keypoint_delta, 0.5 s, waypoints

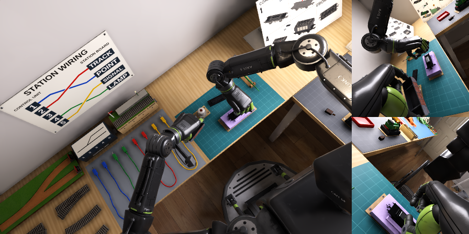R 112 986 377, 3 100 -5, 75 -5 -66, 9, tips 17 30 107, 18 64 108, 6 43 74, -10 40 66, -22 39 59. L -73 901 263, 8 99 14, -64 16 -75, 58, tips 15 4 124, 15 -93 127, 7 -45 63, -10 -43 56, -22 -42 51. Base. Camera 1825, -15 93 33, 99 16 0

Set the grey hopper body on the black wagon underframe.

R553476551493500495515500520t500499500i500502499m500500500r500500500l500500500 L651556580468490515464509480t500490501i500509502m500500500r500500501l500500500 B500500500
